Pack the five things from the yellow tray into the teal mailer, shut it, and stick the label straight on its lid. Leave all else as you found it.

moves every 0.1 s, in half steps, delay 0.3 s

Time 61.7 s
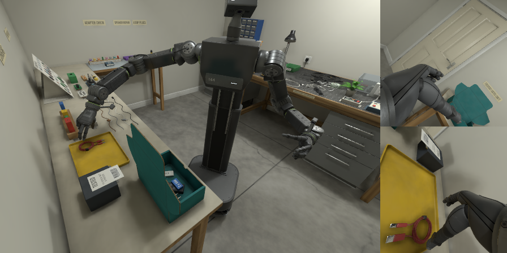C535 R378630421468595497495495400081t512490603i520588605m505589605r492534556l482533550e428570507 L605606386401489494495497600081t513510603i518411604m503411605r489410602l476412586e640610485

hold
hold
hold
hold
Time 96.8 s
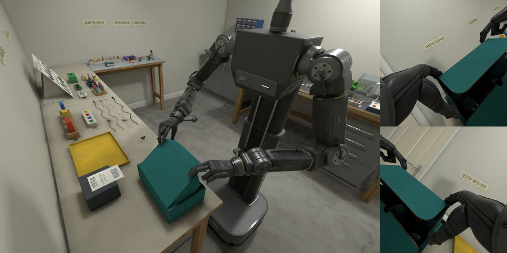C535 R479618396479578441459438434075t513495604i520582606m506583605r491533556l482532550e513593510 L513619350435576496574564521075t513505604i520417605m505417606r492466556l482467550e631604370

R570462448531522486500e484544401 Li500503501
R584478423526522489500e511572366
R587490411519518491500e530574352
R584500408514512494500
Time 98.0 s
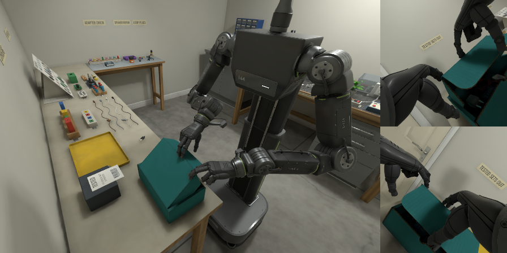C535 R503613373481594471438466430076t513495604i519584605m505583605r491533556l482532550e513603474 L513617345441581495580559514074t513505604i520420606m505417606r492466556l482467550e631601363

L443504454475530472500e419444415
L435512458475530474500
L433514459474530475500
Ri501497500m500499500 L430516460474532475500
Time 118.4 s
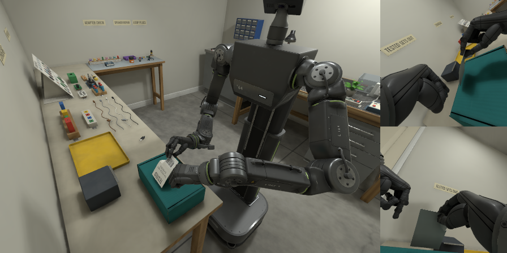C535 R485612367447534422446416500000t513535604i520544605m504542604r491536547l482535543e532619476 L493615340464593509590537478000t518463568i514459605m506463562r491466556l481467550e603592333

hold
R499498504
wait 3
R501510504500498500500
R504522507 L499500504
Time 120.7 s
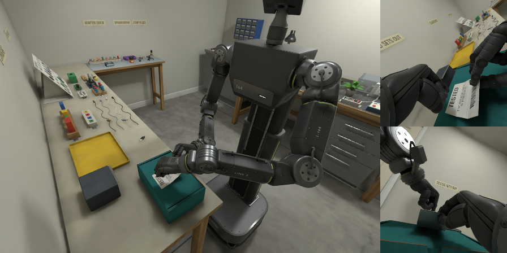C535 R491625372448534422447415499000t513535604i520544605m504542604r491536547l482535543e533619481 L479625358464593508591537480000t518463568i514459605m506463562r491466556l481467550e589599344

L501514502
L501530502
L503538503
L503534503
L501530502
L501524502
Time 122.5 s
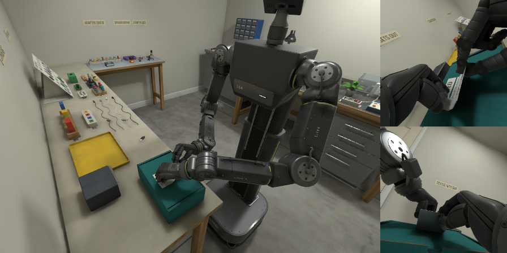C535 R491625372448534422447415499000t513535604i520544605m504542604r491536547l482535543e533619481 L479633358463593509590538480000t518463568i514460605m506463562r491466556l481467550e589601346

Rt500490500i500509500m500509500r500498502l500499503
Rt501486500i500510500m500511501r500498503
Rt501486500r500499506l501499505
Rt502489500m501505501r500499505l500500503
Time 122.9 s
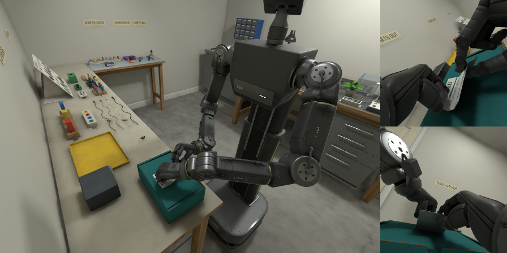C535 R491625372448534422447415499001t512532604i520546605m504545604r491536547l482535543e533619481 L479633358463593509590538480000t518463568i514460605m506463562r491466556l481467550e589601346

Rt503493500l500500502
Rt503496500r500500502l500500501
Rt503499501m500501500r500500502l500500501
hold
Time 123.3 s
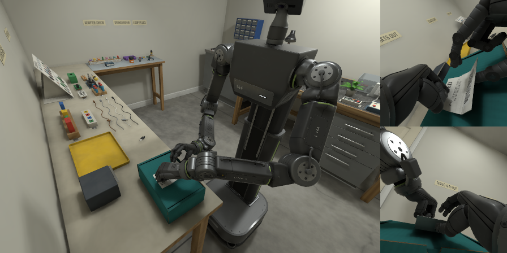C535 R491625373448534422447415499023t510520604i520556605m504555605r492534552l482534547e533619481 L479633358463593508590538480000t518463568i514460605m506463562r491466556l481467550e589601346

Rt502502501l500500501
Rt502503501l501499502
Rt501503500
Rt501503500
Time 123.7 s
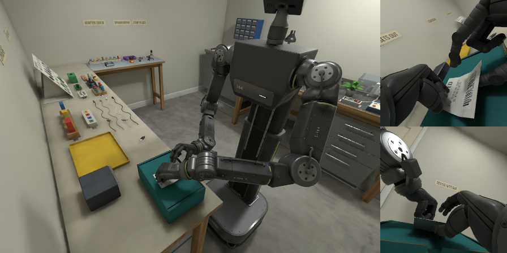C535 R491625372448534422447415499028t513516604i520556605m505557605r492534555l481534549e533619481 L479633358463593508590538480000t518463568i514460605m506463562r491466556l481467550e589601346

hold
Rt500502500 Li500499500
R500500500t500502500
hold
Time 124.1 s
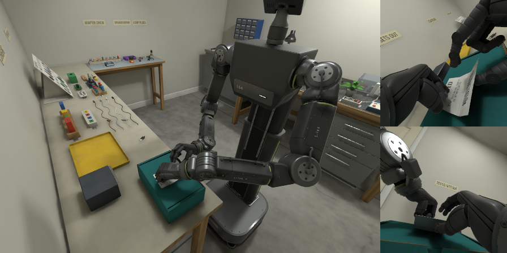C535 R491625372448534422447415499025t514520605i520556605m505557605r492534556l482533550e533619481 L479633358463593508590538480000t518463568i514460605m506463562r491466556l481467550e589601346

R500500500t499501500 Li500499500
R500500500
hold
Rt499500500
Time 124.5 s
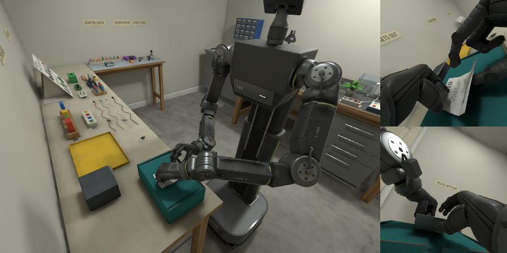C535 R491625372448534422447415499022t514522605i520556605m505557605r492534556l482533550e533619481 L479633358463593508590538480000t518463568i515460604m506463562r491466556l481467550e589601346

Rt499500500 Li500499500
R501500502t498500500 Li500499500
R508504509 L503508503500492500500
R518510516t498500499 L503508503500486500500
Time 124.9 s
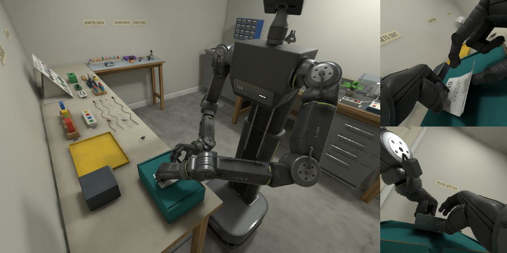C535 R491625372448534422447415499022t513522605i520556605m505557605r492534556l482533550e533619480 L479633358463593508590538480000t518463568i515460604m506463562r491466556l481467550e589601346

R529510523 L503508503500486500500
R535506529t500501500 Li499498500
R542498535 L501508502
R543490544 L501506502i499497500
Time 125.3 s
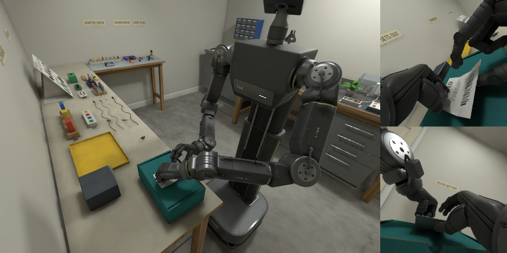C535 R492626373448534422447415499023t512521605i520556605m505557605r492534556l482533550e533619481 L479633358462592507591538483000t518463568i515460604m506463562r491466556l481467550e590602347

R526484560e507490561 L503496503499500498500i499497500
R502478576e490482576 L507486506i499496500
R478474587 L517480513i499496500
R462474593 L527482521
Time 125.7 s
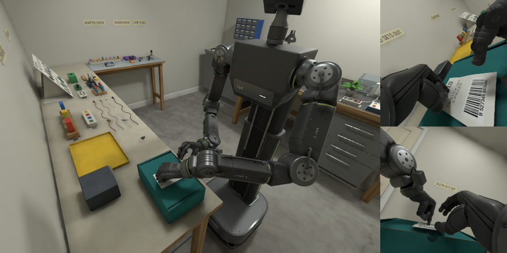C535 R498626378448534422447415499022t512522605i520556605m505557605r492534556l482533550e537619487 L479633358462592506591539486000t518463568i514460604m506463562r491466556l481467550e590603349

R451474594 L538492526i500499500
R444476590 L540506527i500501500
R437476585 L530516519i500499500
R432478582 L517520513i500499500
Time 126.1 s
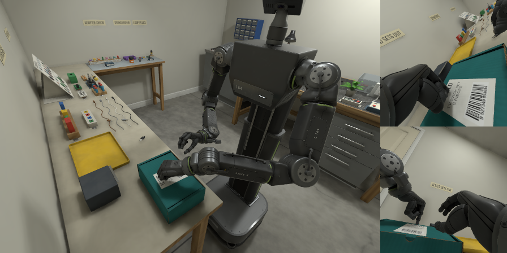C535 R496623392448534422447415498022t512522605i520556605m505557605r492534556l482533550e535615501 L481631360463593506592537486000t518463568i514459605m506463562r491466556l481467550e592604348

R430480579e450442562 L508514507
R434480574
R444482562 L505496504i499497501
R456486549 L509488505
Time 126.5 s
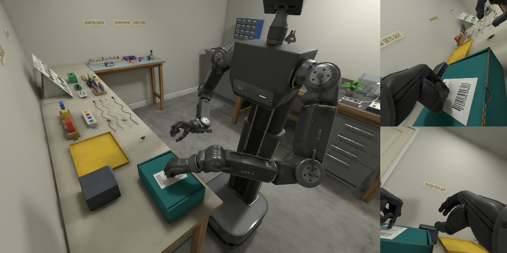C535 R486619407448534421447415498022t512522605i520556605m505557605r492534556l482533550e528607514 L486632363463593505592537486000t518463568i515460604m506463562r491466556l481467550e597606350

R474492530 L517482511
L530484519i500502499
R499498504 L539494524i501504499
L540506527i500502500
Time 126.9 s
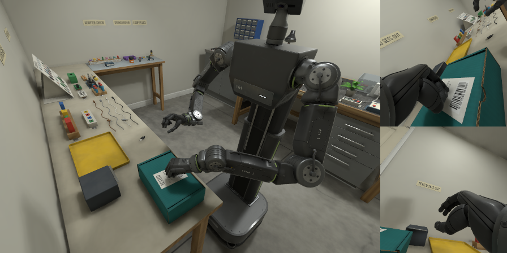C535 R476616418449534421447415498022t512522605i520556605m505557605r492534556l482533550e521598523 L487632364463593505592537486000t518463568i514457605m506463562r491466556l481467550e598606350

L532514520i500501500
L519518512
L509516505
hold
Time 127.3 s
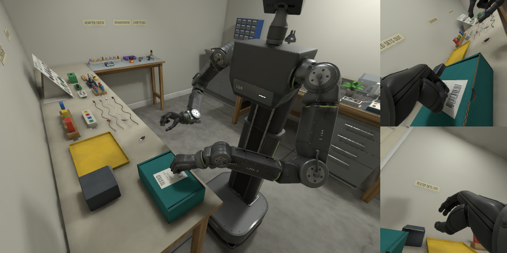C535 R475616420448534421447415499022t512522605i520556605m505557605r492534556l482533550e520596524 L492631367463593505592537486000t518463568i514459605m506463562r491466556l481467550e603608351

hold
hold
hold
hold
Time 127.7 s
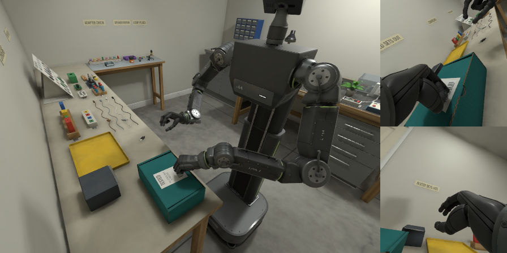C535 R475616420448534422447415499022t512522605i520556605m505557605r492534556l482533550e520596524 L494633369463593505592538486000t518463568i514460605m506463562r491466556l481467550e605609352

L499494502
L497486503500502500500
L491482510
L488482519
L484492525
L484504526
L487514521
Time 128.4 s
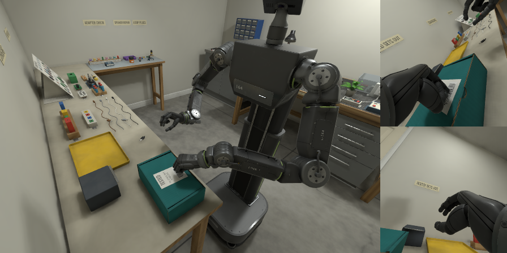C535 R475616420448534422447415499022t512522605i520556605m505557605r492534556l482533550e520597524 L493632369463593506592538486000t518463568i514460605m506463562r491466556l481467550e604608352

L494520513
R502498501
L502506501
L501496498
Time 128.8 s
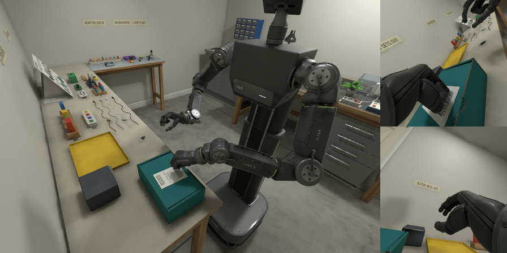C535 R475616420448534422447415499022t512522605i520556605m505557605r492534556l482533550e520597524 L491631373463593506592538485000t518463568i514460605m506463562r491466556l481467550e601609354

L495486496
L484482489
L474482482
L468492476
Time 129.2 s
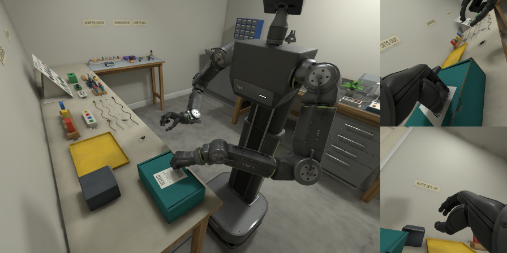C535 R475616420448534422447415499022t512522605i520556605m505557605r492534556l482533550e520596524 L490633374463593506591538485000t518463568i514460605m506463562r491466556l481467550e601610355

L464502473
L473512479
L485518487
hold
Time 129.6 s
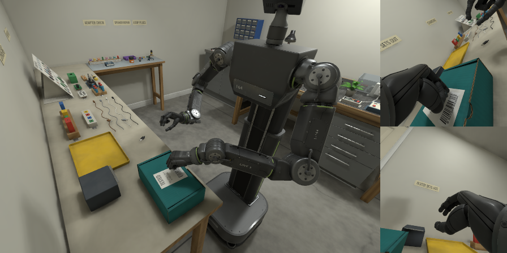C535 R475616420448534422447415499022t512522605i520556605m505557605r492534556l482533550e520596524 L486631371463593506592537485000t518463568i514460605m506463562r491466556l481467550e597608354

hold
L501496498
L495486494
L485482487
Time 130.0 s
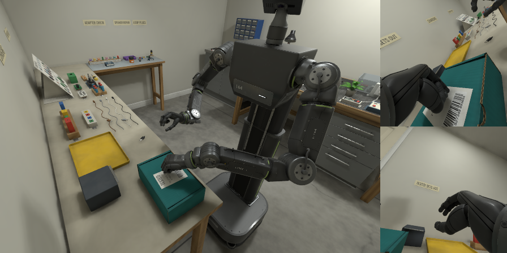C535 R475616420448534422447415499022t512522605i520556605m505557605r492534556l482533550e520596524 L482633369463593506591538485000t518463568i514460605m506463562r491466556l481467550e593607353

L475482480
L468492476
L466502475
L475512480
